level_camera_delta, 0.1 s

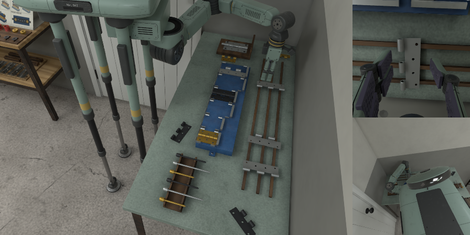R 412 790 980, -2 100 -4, 27 4 96, 59. Base. Camera 869, 0 75 67, 100 0 0

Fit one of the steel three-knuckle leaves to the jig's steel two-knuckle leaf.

R526507488499499500500
